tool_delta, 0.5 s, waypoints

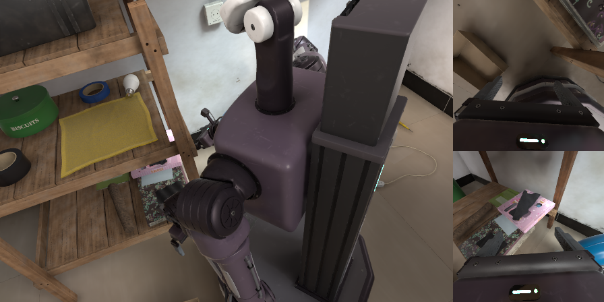R -233 835 893, -73 56 39, 47 0 88, 110. L -251 976 533, 0 100 0, 54 0 84, 110. Base. Camera 1285, -9 71 69, 99 13 0

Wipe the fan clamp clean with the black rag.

R484506569507502495478 L500500500500500500500 B500500500
